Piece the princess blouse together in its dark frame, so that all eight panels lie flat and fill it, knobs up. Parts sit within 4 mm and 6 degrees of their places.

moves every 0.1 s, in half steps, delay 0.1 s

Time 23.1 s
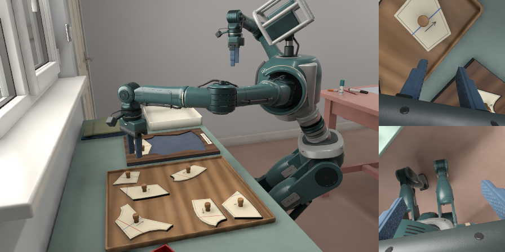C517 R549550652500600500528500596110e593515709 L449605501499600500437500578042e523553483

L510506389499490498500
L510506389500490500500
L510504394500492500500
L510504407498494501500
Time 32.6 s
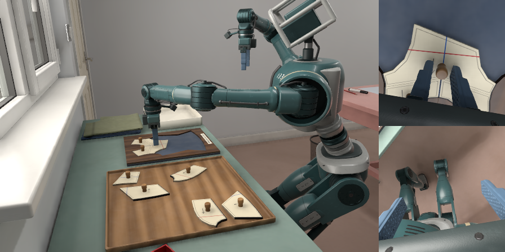C517 R557550617500600500528500596110e601515675 L459615562501600499512498401026e508555508

L500486500500500500516
L500466500500502500500
L509446485500510500500
L523438458500524500500
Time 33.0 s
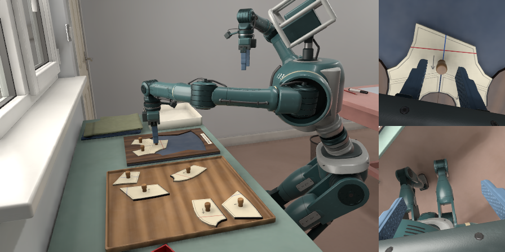C517 R557550617500600500528500596110e601515675 L459608561501600499509498400042e508552506

L537450431500536500500
L547474415500544500500e515474391
L553494406500548500500e522486384
L556502404500548500500
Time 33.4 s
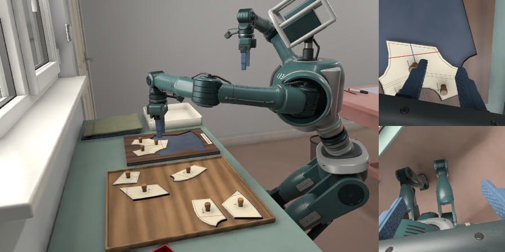C517 R557550617500600500528500596110e601515675 L468602547500600498483499401042e510547490

L556502404500548500500
L554502405500548500500
L555504402499548498500
L555504402499548498500
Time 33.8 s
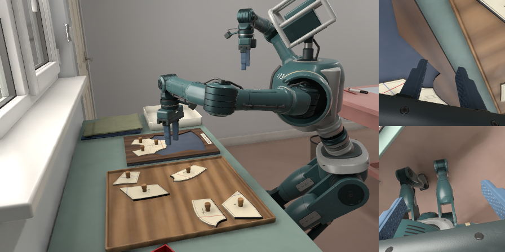C517 R557550617500600500528500596110e601515675 L481602525499600499447499416042e521548462

L556502401499550498500
L556502404500550500500
L554502405500548500500
L555502402499548498500
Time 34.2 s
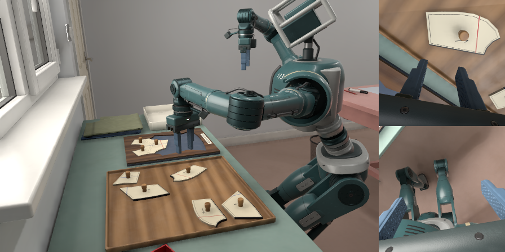C517 R557550617500600500528500596110e601515675 L494603504499600499420498440042e537553443

L555502402499548498500
L554502405499548498500
L554502405499548498500
L554502405500548500500
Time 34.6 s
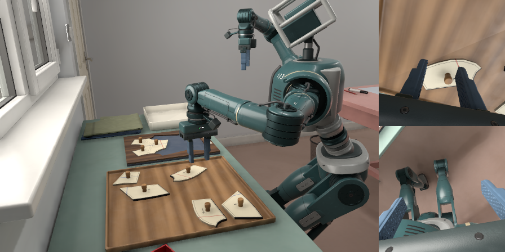C517 R557550617500600500528500596110e601515675 L506603484499600499404499472042e558559431

L554502405500548500500
L554502405499548498500e600534481
L554502405499548498500
L556504404499550498500e601520495
